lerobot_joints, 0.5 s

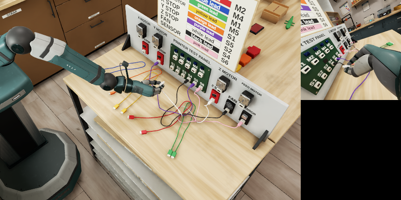R joints -47 52 83 -27 76, 577 600 101, 7 92 -39, 100 -7 0, 2, tips 16 34 124, 16 56 125, 6 44 65. Torso joints 610. Base. Camera 1127 16 1009, -45 43 -78, 70 72 -1
{"j1.pos": -46.5, "j2.pos": 52.1, "j3.pos": 82.9, "j4.pos": -26.9, "j5.pos": 75.7, "grip.pos": 2, "thumb_x.pos": 16.3, "thumb_y.pos": 33.6, "thumb_z.pos": 124.1, "index_x.pos": 16.0, "index_y.pos": 56.4, "index_z.pos": 125.5, "middle_x.pos": 6.2, "middle_y.pos": 44.0, "middle_z.pos": 64.9, "t1.pos": 610.5, "forward.pos": 0.0, "left.pos": 0.0, "turn_left.pos": 0.0}

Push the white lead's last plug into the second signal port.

{"j1.pos": -46.6, "j2.pos": 52.1, "j3.pos": 82.9, "j4.pos": -26.9, "j5.pos": 75.7, "grip.pos": 0, "thumb_x.pos": 17.1, "thumb_y.pos": 39.5, "thumb_z.pos": 122.4, "index_x.pos": 17.0, "index_y.pos": 50.3, "index_z.pos": 123.5, "middle_x.pos": 6.2, "middle_y.pos": 44.5, "middle_z.pos": 64.5, "t1.pos": 610.5, "forward.pos": -38.2, "left.pos": 0.0, "turn_left.pos": 0.0}
